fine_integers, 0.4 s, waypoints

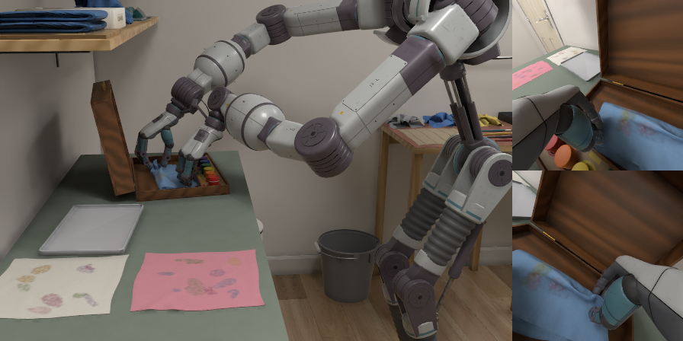R 846 -244 35, 0 0 -100, 98 20 0, 26, tips 21 35 153, 30 81 154, 6 81 154. L 743 -74 33, 21 -26 -94, -49 -86 12, 4, tips 22 -46 153, 30 -70 155, 5 -72 155. Base. Camera 712 1601 553, -10 -95 -29, -99 11 0
84643,-24415,3492,19815,24356,42,2631,2133,3451,15308,3003,8136,15432,595,8109,15433,74329,-7420,3284,28245,-7243,3928,448,2160,-4601,15303,3000,-7027,15452,543,-7152,15497,0,0,0

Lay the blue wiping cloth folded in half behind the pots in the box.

85093,-24058,7308,19888,24326,17,2641,2128,3348,15305,3005,8239,15431,595,8208,15433,74327,-6729,6468,28114,-8103,3810,677,2160,-4402,15303,3000,-7227,15452,600,-7346,15467,-3,-1,0
